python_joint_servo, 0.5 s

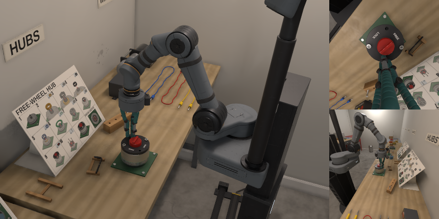R joints -63 56 20 118 -13 49 163, 444 174 108, 0 0 -100, -19 98 0, 12. Torso joints 778. Base. Camera -206 1168 1013, 38 -75 -55, -87 -49 7
arm.servo_j([-1.093, 0.980, 0.353, 2.058, -0.228, 0.851, 2.846])
arm.gripper.move(0.012)
torso.move(0.778)
base.move(0.000, 0.000, 0.000)

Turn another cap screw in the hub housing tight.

arm.servo_j([-1.092, 0.976, 0.350, 2.059, -0.229, 0.853, 2.837])
arm.gripper.move(0.027)
